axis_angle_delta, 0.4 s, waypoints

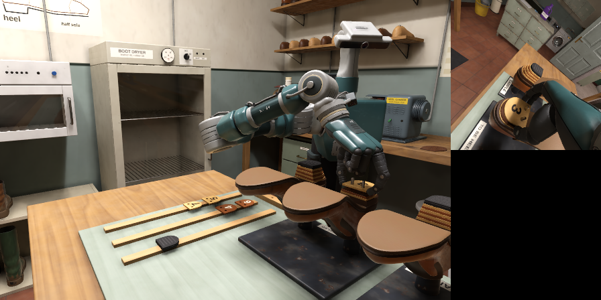R 516 -132 1001, 1 2 -100, 80 60 2, 50, tips 15 14 124, 23 79 125, 7 79 125, -10 43 56, -22 42 51. Base. Camera 1098 -396 1208, -97 -3 -23, -3 100 1

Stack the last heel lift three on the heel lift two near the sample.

position: 0.0 0.0 -0.8; rotation: -0.02 -0.34 0.94 0.4; gripper: 3.5; thumb: 0.1 0.7 0.0; index: 0.0 -0.4 0.0; middle: -0.1 -0.4 -0.1; ring: 0.0 0.0 0.0; little: 0.0 0.0 0.0
base: 0.0 0.0 0.0
